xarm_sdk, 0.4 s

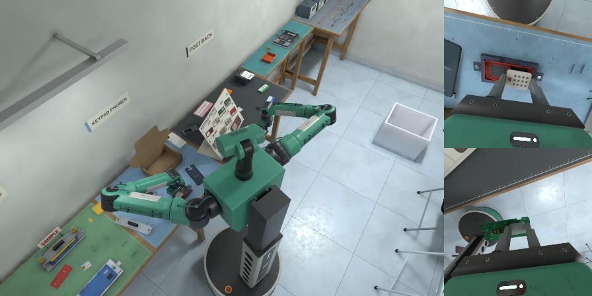R 415 -533 116, 0 1 -100, 12 -99 -1, 32. L 420 186 47, 1 0 -100, -25 97 0, 52. Base. Camera -437 494 1622, 48 -37 -79, -63 -78 -2
right.set_servo_cartesian([415.3, -533.4, 115.7, -179.6, 0.1, 6.8])
right.set_gripper_position(244)
left.set_servo_cartesian([419.6, 185.7, 46.8, -179.8, 0.5, -165.3])
left.set_gripper_position(398)
base.move(0.0, 0.0, 0.0)

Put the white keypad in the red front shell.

right.set_servo_cartesian([415.3, -533.3, 115.5, -179.6, 0.1, 6.8])
right.set_gripper_position(233)
left.set_servo_cartesian([419.4, 186.6, 42.4, -179.8, 0.6, -165.0])
left.set_gripper_position(383)
base.move(-0.1, 0.2, 0.0)
